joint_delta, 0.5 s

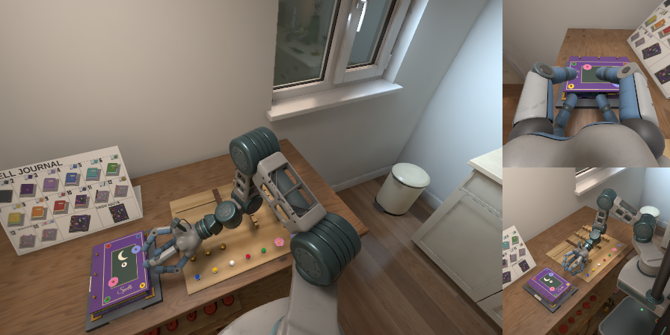R joints 35 -55 56 124 -70 -16 49, 416 308 120, -5 94 -33, 73 -19 -65, 57, tips 0 -35 157, 36 0 158, 0 41 157, -39 0 157. Torso joints 577. Base. Camera 18 136 794, 69 -24 -69, -33 -94 0

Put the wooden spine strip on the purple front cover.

R488561305451642781567495t500500500i500500500m500495500r503500500 B500500500
